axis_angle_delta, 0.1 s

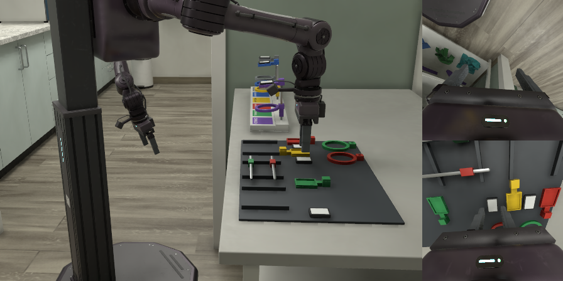R 341 -537 874, 0 0 -100, 53 85 0, 36. L 220 268 638, 30 0 -96, 0 100 0, 110. Base. Camera -431 -1476 1305, 44 83 -33, 88 -47 -1

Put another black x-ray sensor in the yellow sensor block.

right position: 0.0 -0.1 -0.4
left position: 0.0 0.0 0.0; rotation: -0.99 -0.09 0.05 0.1
base: 0.0 0.0 0.0
